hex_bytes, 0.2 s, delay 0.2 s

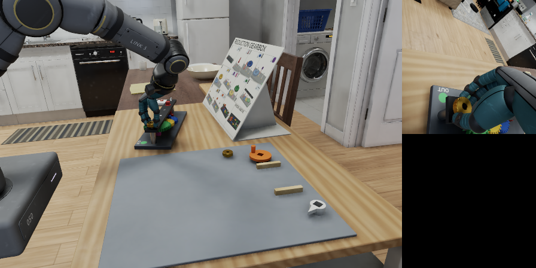R -155 285 778, 1 100 0, -73 1 68, 20, tips 13 22 104, 20 55 106, 4 55 105. Base. Camera 363, -2 39 92, 100 4 0

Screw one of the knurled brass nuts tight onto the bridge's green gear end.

8048057FF805809D12EEE800800800800800800800800800800800800
